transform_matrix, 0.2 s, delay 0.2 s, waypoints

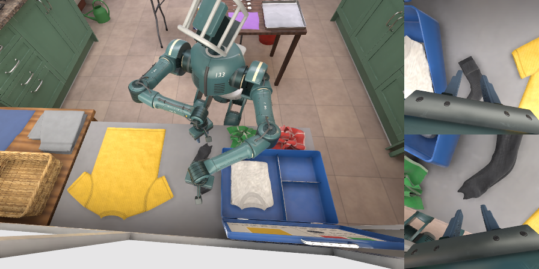R 357 71 878, 1 1 -100, 90 -44 0, 42. L 580 173 895, 1 -1 -100, 19 -98 2, 42. Base. Camera 716 290 1725, -39 -24 -89, -44 90 -5
right matrix: 0.442 0.897 0.006 0.357 0.897 -0.442 0.007 0.071 0.009 0.003 -1.000 0.878; gripper: 0.042
left matrix: 0.982 0.189 0.009 0.580 0.189 -0.982 -0.015 0.173 0.006 0.016 -1.000 0.895; gripper: 0.042
base: 0.000 0.000 0.000

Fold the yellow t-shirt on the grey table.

right matrix: 0.558 0.830 0.007 0.348 0.830 -0.558 0.008 0.064 0.010 0.001 -1.000 0.889
left matrix: 0.880 0.474 0.004 0.584 0.474 -0.880 -0.010 0.174 -0.001 0.011 -1.000 0.910
